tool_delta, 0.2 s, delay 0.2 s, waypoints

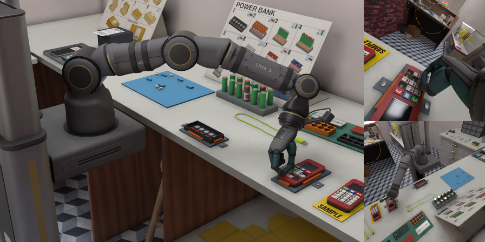R 248 623 992, 16 96 -23, -83 0 -56, 0, tips 14 34 89, 16 42 90, 5 38 53. Base. Camera 640, 0 44 90, 100 0 0

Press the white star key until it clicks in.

R499501500499500500501t501508497i501493496m500500500 B500499500
